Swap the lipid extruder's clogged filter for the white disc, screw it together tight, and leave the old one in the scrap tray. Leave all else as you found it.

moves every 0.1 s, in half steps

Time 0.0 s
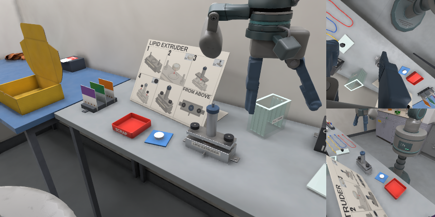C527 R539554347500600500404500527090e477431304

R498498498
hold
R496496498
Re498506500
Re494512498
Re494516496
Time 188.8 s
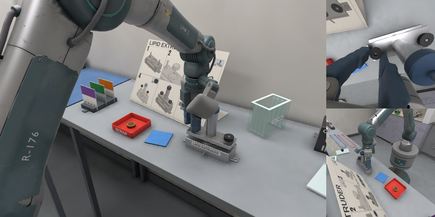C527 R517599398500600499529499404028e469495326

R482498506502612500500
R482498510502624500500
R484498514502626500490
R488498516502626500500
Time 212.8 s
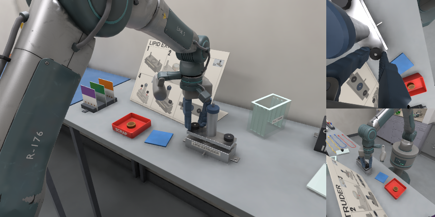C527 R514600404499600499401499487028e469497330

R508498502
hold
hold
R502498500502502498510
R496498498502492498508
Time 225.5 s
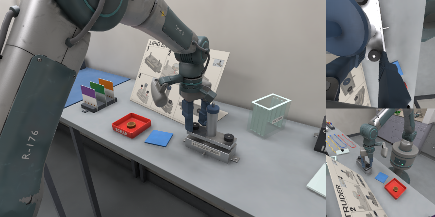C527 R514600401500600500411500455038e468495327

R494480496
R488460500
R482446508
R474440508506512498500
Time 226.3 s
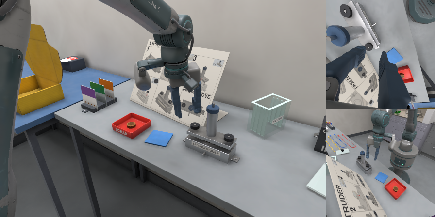C527 R505583397510598517401511491038e457484312

R467458459540566497500
R467456461540562501522
R469458464542560505500
R473464468536550505500
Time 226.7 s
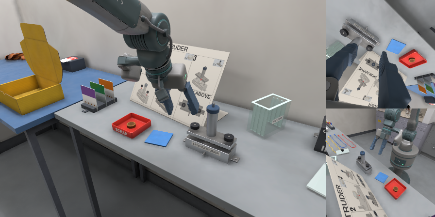C527 R499575389521590538407506536060e445476292

R480474476528536506500
R488484486516520504500
R496492494508508502500
R498496496502502500500
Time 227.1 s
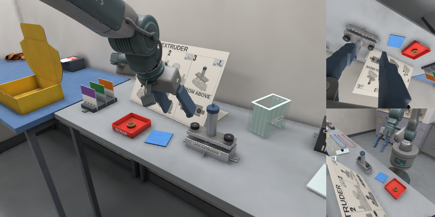C527 R497573387524587544412500548060e440474284

hold
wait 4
R500498500
hold
hold
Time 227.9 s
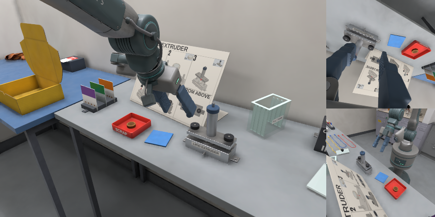C527 R497573387524587544412500548060e440474284

hold
hold
hold
hold
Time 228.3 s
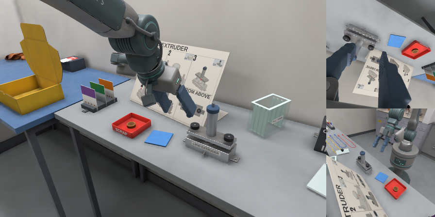C527 R497573387524587544412500548060e440474284

hold
hold
hold
hold
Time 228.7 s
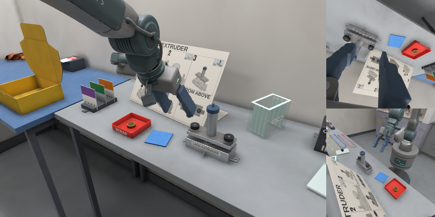C527 R497573387524587544412500548060e440474284

done
